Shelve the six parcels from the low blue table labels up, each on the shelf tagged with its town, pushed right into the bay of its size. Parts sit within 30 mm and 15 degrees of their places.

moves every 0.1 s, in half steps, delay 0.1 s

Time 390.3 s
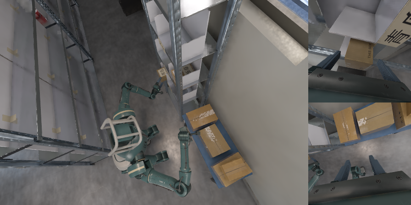C566 R513794297514596524536517408056e499761213 L453859457549501587500600499110e377803413

L469470519500522500500
L474458549502528499500
L476454562502530499500
L480458562500530500500
L490466555498526501500
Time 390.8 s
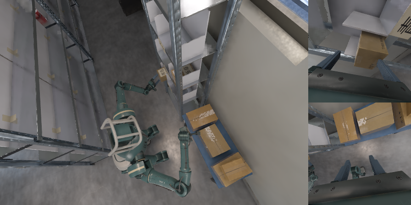C566 R513794297514596524536517408056e499761213 L446850465567500574500600500110e364793413

L510476546500518500500
L533488533500508500500
L551494525
L557498524
L554500521
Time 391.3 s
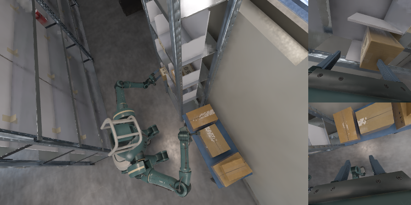C566 R513794297514596524536517408056e499761213 L453846476575501566500600499110e364792413

L546500518
L533500514
L522500510
L513500505
hold
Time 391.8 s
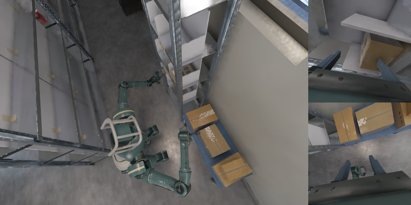C566 R513794297514596524536517408056e499761213 L462846479575501566500600499110e372796414

hold
hold
R503502501 L484500494
R506504504 L467498486500502500500
R510508508 L451488474500506500500
R515514513502500499500 L445474462498512501500
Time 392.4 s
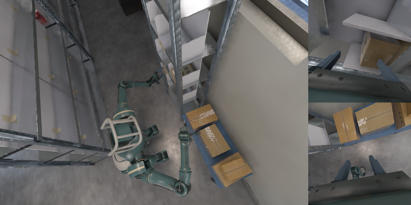C566 R513794298514596524536517408056e499761213 L459845478575501566500600499110e369795414

R521520517504498498500 L458446451496524500500
R528524522 L481422440492536502500
R539530528504498498500 L502412428489544505500e424448469
R545536534505498497500 L516414415486548509500e437456468
R548542537505498496500 L525436402483546515500e457458474
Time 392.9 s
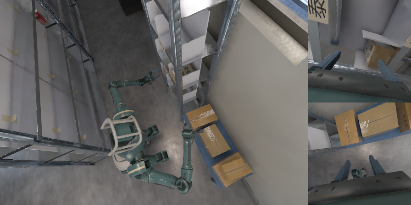C566 R520800303514595526537519409056e501764217 L451830464589505545497600494110e351782408

R550544536505498496500 L531462391481542522500
R547542535505498497500 L535492380480534524500
R544538533505500497500 L538516377479526527500
R540536530505500496500 L540534378481520526500
R537534527 L539546380483516525500
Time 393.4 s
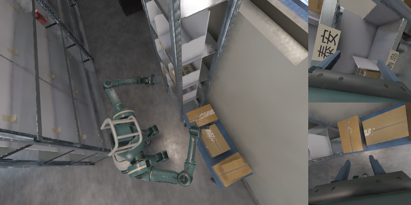C566 R533811312516594530539522411056e504771225 L459822435595528511474595480110e345771404

R533530524503498497500 L538554383486512522500
R528528522505498496500e503510521 L537556388487510519500
R527528521 L537556390488508517500
R527526521504500498500 L536556393491506513500
R526528519503500497500 L538554392493506508500
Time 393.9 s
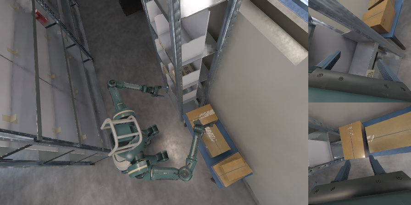C566 R542819319519593533541523412056e505775232 L470836404588547496454584472110e353779409

R524526520505500496500 L539554389494506505500
R524528520505500496500 L539552389496506500500
R524528520 L539550389499506494500
R524528520503500497500 L540546387501506488500e571602491
R526530519505500496500 L539540385505508482500e562612478
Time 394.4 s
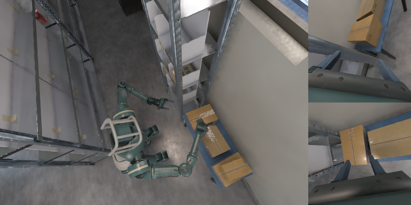C566 R549827324521591536542525413056e505780238 L480850374587549489450582471110e370797414

R526530519505500496500 L534536383508510474500e554614464
R524530520505500496500 L531528382512512468500
R524530520505500496500 L523524379516512464500
R524532518505500496500 L514518379519514460500
R523528516505500496500 L506514385521514459500e513590423
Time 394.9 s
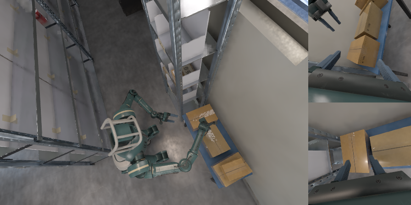C566 R556835329524589539543527414056e504785244 L489859342595527484470594482110e384828402

R520526515503500497500 L500510394520514462500e512570431
R517518512503500497500 L496506420515512471500
R509512509 L497502451510508480500
L497500475506504489500
hold
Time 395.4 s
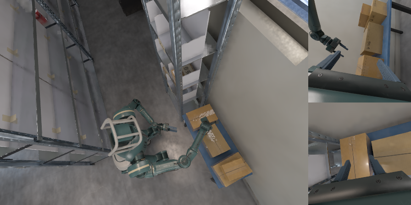C566 R560841333526587542544528414056e503789249 L489862318597501476498600499110e387845386

hold
R502500499
hold
hold
L500500500
hold
L501500502
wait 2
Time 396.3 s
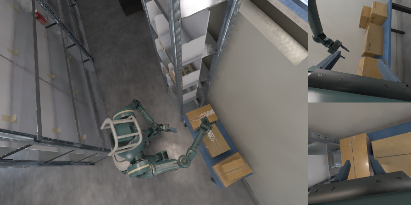C566 R561841333526587542544528414056e503790249 L489862317597500475500600499110e387846386

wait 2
B501498500
B502494500
B503491500
B504488500
B505485500
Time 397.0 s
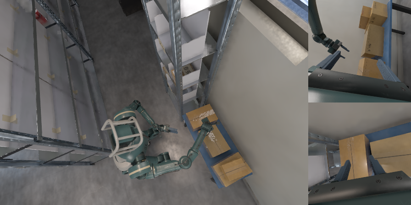C566 R563841331526587542544528414056e504790248 L491862315597500475500600499110e389846384

B506482500
B506479500
B507476500
B508474501
B509472501
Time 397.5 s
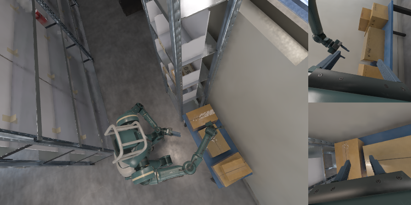C566 R570841322527587542544528414056e511790239 L499862306597500475500600499110e395846376

B509470500
B510467500
B510466500
B511464500
B511463500
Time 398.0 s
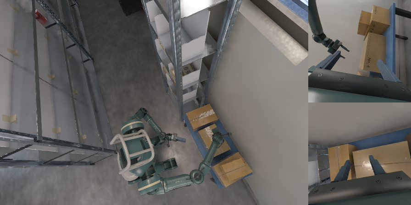C566 R581841308526587542544528415056e522790226 L510862292597500476500600499110e406846362

B512462501
B512461501
B512461500
B512461500
B512461500
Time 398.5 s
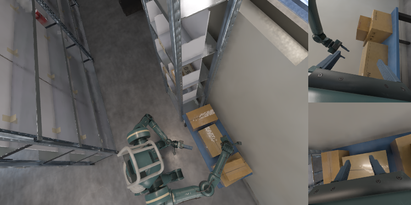C566 R595841291526587542544528415056e536790209 L524862275597500476500600499110e420846345

B512460500
B512461500
B512462501
B511463501
B511464500
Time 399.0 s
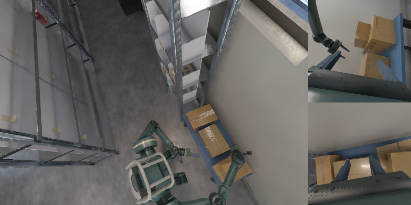C566 R609841275526587542544528415056e550790192 L538862258597500476500600499110e434846328

B510466500
B510467500
B509469500
B509472500
B508474500
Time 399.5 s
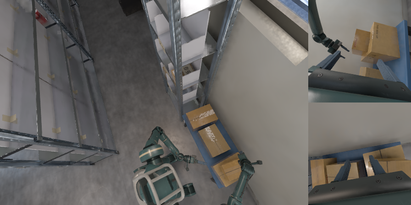C566 R621841260526587542544528415056e562790177 L549862244597500476500600499110e446846313

B507476500
B506479500
B506482501
B505485501
B504488500
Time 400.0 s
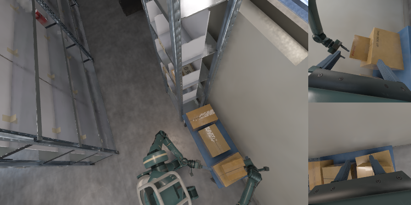C566 R628841251526587542544528415056e570790168 L557862235597500476500600499110e454846303

B503491500
B502494500
B501497500
hold
hold
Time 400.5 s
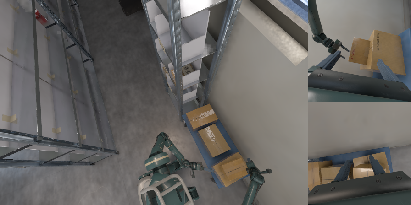C566 R631841248526587542544528415056e573790164 L559862232597500476500600499110e457846300

R500516500 L505502497
R499534498 L511504495
R499556498 L521506493
R497566497 L524506491
R483560492 L521504493
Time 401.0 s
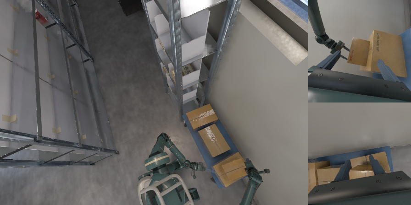C566 R631850248526587542544528415056e573793165 L563863231597500476500600499110e459847298

R472540487 L515504495
R458518482
R447506480e510488449 L502502499500498500497
R440504479
R442502479 L500498500500500500500
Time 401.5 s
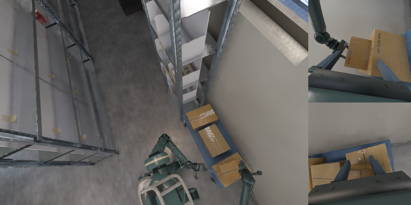C566 R621857244527587542544528415056e574796156 L565864230597500477500600499107e461848296

R442498479
R442498479 L501498502500500500497
R448498482
R455500483
R468500488
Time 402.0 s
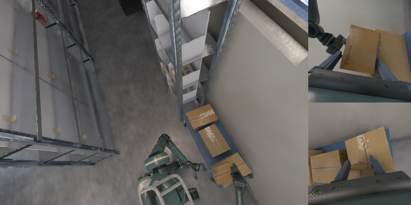C566 R606856239527587542544528415056e575795145 L565863230597500476499600499104e461848297

R479498492 L503500501502500499460
R492486497 L503500501502500499460
R500470500e503478501 L502498499499500498460
R508450503 L500500500499500498460
R511442504 L500504500500500500490
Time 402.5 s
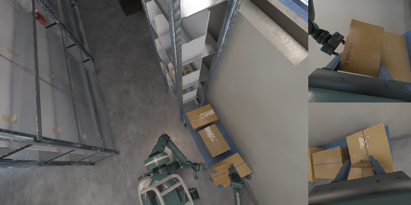C566 R602852237526587542544528415056e575792142 L565863230597500476500600499083e461848297

R508446503 L500502500500500500490
R505458502 L500502500500500500490
R503478501
hold
Le512492508
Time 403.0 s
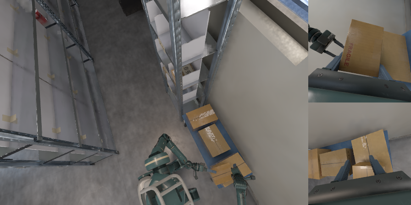C566 R604841238526587542544528415056e576787142 L565863230597500476500600499083e461848296

Le522486514
Le525484517
R497494499 L500498500
R495482498 L500494500
R489462496 L500482500
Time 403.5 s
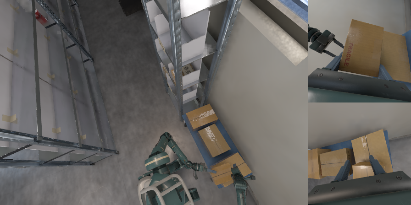C566 R603840238526587542544528415056e576787142 L565863230597500476500600499083e465845299

R486446493 L500468500
R481428493e498460492 L502458499496500500500
R477418493e497452488 L507452501489500501500
R477410493 L519444507473498508500
R481402493 L528436513453496517500
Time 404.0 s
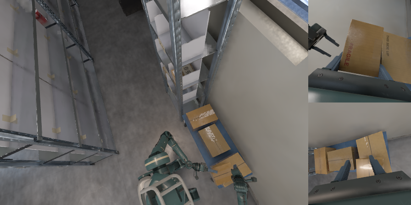C566 R599823236527587542544528415056e575778140 L566854230597501476497600494083e466843301

R485398496498500501500 L536428516434496524500
R485404496495500504500 L541428516421494530500
R485424496492500506500 L535436515417492534500
R484446494487502510500e492460521 L527446510416488537500
R484464494484504512500 L519460507415486535500
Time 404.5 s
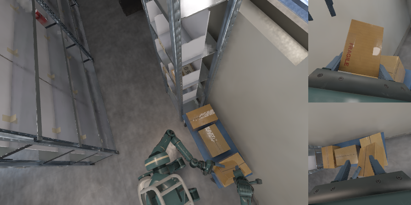C566 R594799235524589538543526413056e574767141 L576837234596515478474570433083e474839304

R483472492482502513500 L513474505413484531500
R486480493484502514500 L514488507413482527500
R490484493487502510500 L516496506412482523500
R494490496490502507500 L516500506412482519500e484540452
L513498505411480517500e481542445
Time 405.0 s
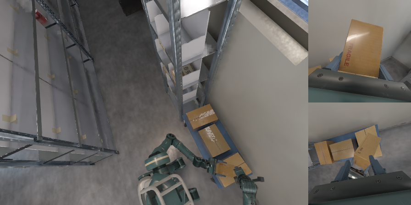C566 R591792233514596525538518409056e572760148 L580832236594523477478490403083e475845296

L512498503409482513500
L511500504408486510500
R500500500 L511500504409488507500
L510498502409490504500
L508496503410490502500
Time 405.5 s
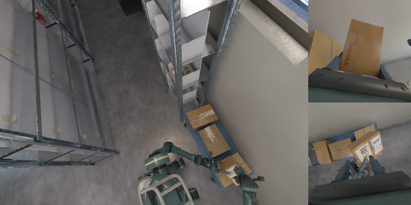C566 R590792233513596524538517409056e572760149 L583832237596513474496418443083e469856279

L506498504418492503500
L505498502436494501500
L503498503458496500500e493506470
L501498502478498499500
Le500500500
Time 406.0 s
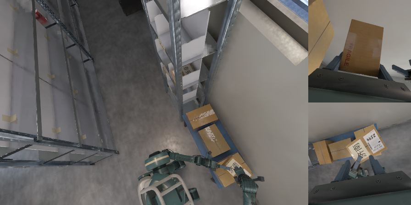C566 R591792233513596524538517409056e572760149 L585832238597500476499400499083e463861263

L499500498500500500500
L499498498500500500500
hold
L500498500
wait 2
L501498497
hold
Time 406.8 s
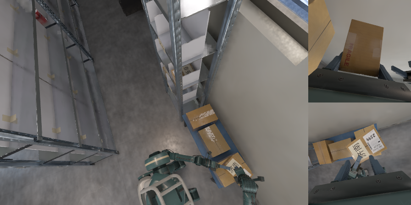C566 R591792233513596524538517409056e572760149 L585832238597500476500400501083e463861263

hold
hold
Le500498509
Le502496519
Le504494527
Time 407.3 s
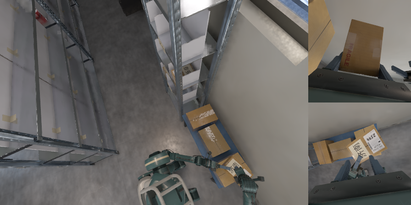C566 R591792233513596524538517409056e572760149 L585832238597500476500400501083e463861263

Le502496523
hold
hold
hold
hold
B499502500
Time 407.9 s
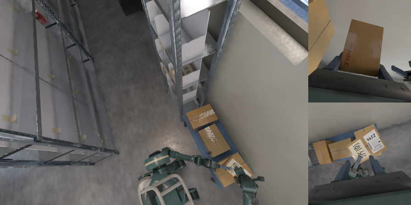C566 R591792233513596524538517409056e572760149 L585832238597500476500400500083e464860267

B499505500
L498498501 B498508500
B498511500
B497513500
B496516500
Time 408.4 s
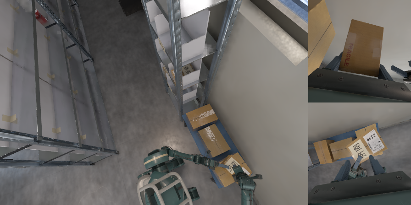C566 R588792236513596524538517409056e570760152 L582832241597500476500400500083e462860270

B495518500
B495520500
B495522500
B494524500
B494527500
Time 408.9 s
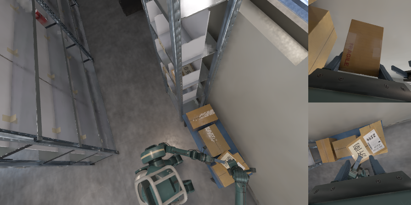C566 R582792245513596524538517409056e564760160 L576832250597500476500400500083e456860278

B493529500
B493530499
B492531499
B492533500
B492535500
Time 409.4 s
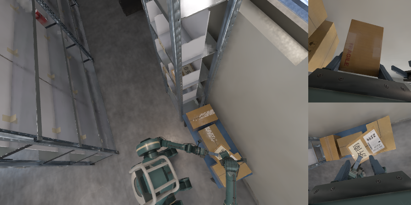C566 R572792258513596524538517409056e554760173 L566832263597500476500400500083e447860291

B491536500
B491537500
B491538500
B491539500
B490540500
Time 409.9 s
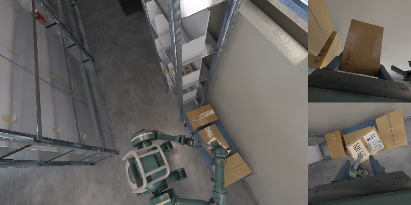C566 R560792275513596524538517409056e542760190 L554832280597500476500400500083e435860308

B490540500
B490540500
B491540500
B491540499
B490540499
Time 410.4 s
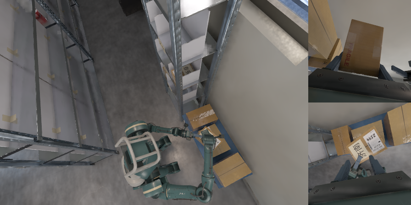C566 R547792293514596524538517409056e529760208 L541832298597500476500400500083e422860326

B490540500
B490540500
R500500500 B491539500
B491537500
B491536500
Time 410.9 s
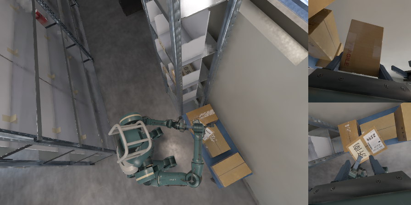C566 R534792311514596524538517409056e516760225 L528832316597500476500400500083e409860344

B492535500
B492534500
B492532500
B492531499
B493529499
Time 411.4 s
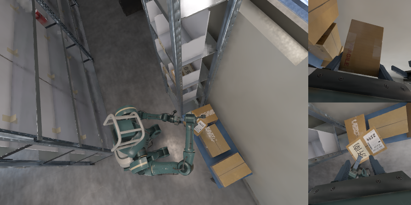C566 R523792326514596524538517409056e505760241 L517832331597500476500400500083e397860359

B494527500
B494525500
B494523500
B495521500
B496518500
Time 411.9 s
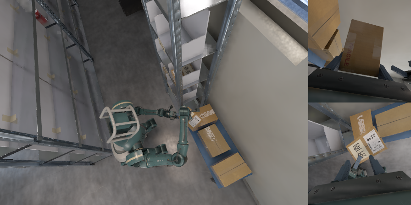C566 R515792337514596524537517409056e496760253 L509832342597500476500400500083e389860371

B496516500
B497514500
B497511500
B498508500
B499506500
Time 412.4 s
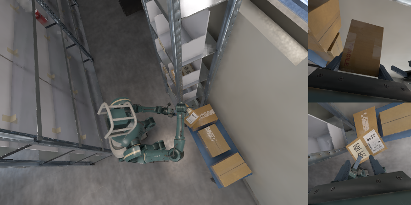C566 R510792344514596523537517409056e491760260 L504832349597500476500400501083e384860378

hold
hold
hold
L497494499497504503500
L493490499493510510500
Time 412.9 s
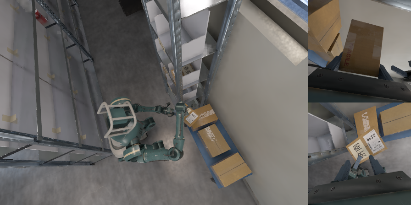C566 R510792344514596524537517409056e490760261 L504832349597501476501400501083e383860380

L486480498491518519500
L477470498487524528500
L464458499485528534500
L453450502483530534500
L439436511485528534500
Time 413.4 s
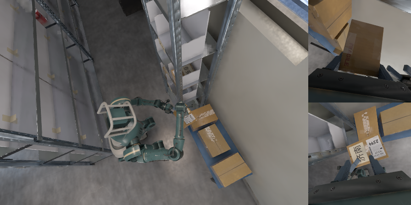C566 R510792344514596524537517409056e490760261 L497825349587520455527404509083e389854396

L430426519488524532500
L423418529493518528500
L420412537494512520500
L422408545497504512500
L425408552499498507500
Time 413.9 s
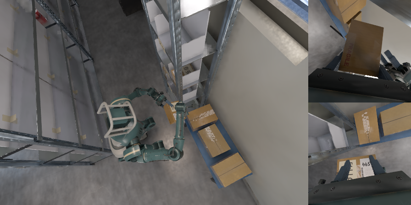C566 R510792344514596524537517409056e490760261 L478804356570537439552415509083e395839416

L430406559502492504500
L434406562504486498500
L438406566504482494500
L442406571505478491500
L445402576506474489500
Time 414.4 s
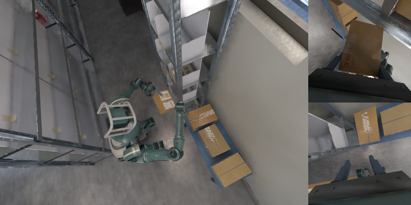C566 R510792344514596524537517409056e490760261 L459780373576540448552415511083e391822430

L446402578507472486500e471436533
L447404582507468486500e469434528
L451404584508466483500e464434523
L450402587508466483500e455434521
L451402589508464483500e448436517
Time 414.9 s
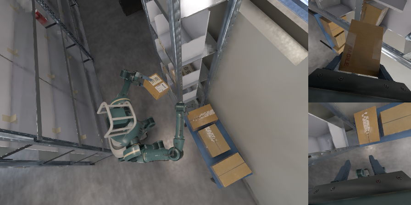C566 R510792344514596524537517409056e490760261 L445755394591534475539409516083e382804439

L449402590509462482500e446438512
L449404590509462481500
L449406590509460482500
Re499500498 L453406588510460484500e429440493
L454410585510460484500e468448493
